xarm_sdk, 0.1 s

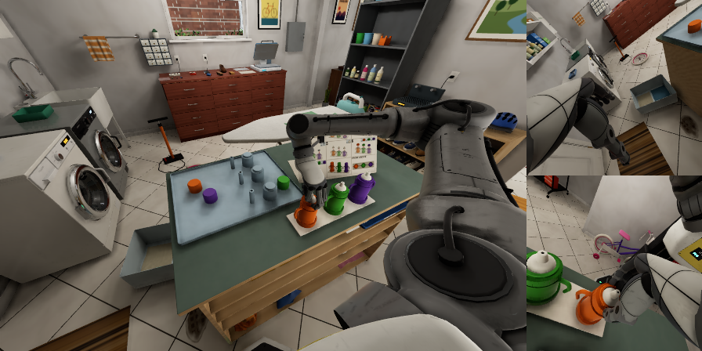R 417 -369 134, -1 -1 -100, -99 14 1, 47, tips 13 18 134, 26 81 135, 7 81 133, -11 44 71. L 423 526 250, 0 0 -100, -100 0 0, 104, tips 9 10 133, 25 -112 135, 6 -113 135, -11 -113 131. Base. Head -27 40. Camera 126 -36 578, 68 -35 -64, -45 -89 0
right.set_servo_cartesian([417.0, -368.7, 134.0, 179.4, -0.5, -98.3])
right.set_gripper_position(383)
right.move_thumb(13.2, 18.0, 134.1)
right.move_index(25.6, 81.0, 135.1)
right.move_middle(7.0, 80.8, 132.5)
right.move_ring(-10.8, 43.6, 71.1)
left.set_servo_cartesian([423.4, 525.9, 250.0, 180.0, 0.0, -89.9])
left.set_gripper_position(850)
left.move_thumb(8.8, 9.9, 133.1)
left.move_index(24.9, -112.5, 134.8)
left.move_middle(6.5, -112.6, 135.3)
left.move_ring(-11.4, -113.3, 131.3)
base.move(0.0, 0.0, 0.0)
head.move(-27.0, 40.1)

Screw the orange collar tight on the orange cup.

right.set_servo_cartesian([417.3, -368.4, 122.7, 180.0, -0.1, -120.1])
right.set_gripper_position(256)
right.move_thumb(14.2, 34.1, 131.5)
right.move_index(24.6, 74.5, 134.1)
right.move_middle(7.1, 77.8, 133.5)
right.move_ring(-10.8, 43.6, 68.1)
left.set_servo_cartesian([424.6, 524.9, 250.4, 179.9, 0.0, -89.9])
base.move(0.0, 0.1, 0.0)
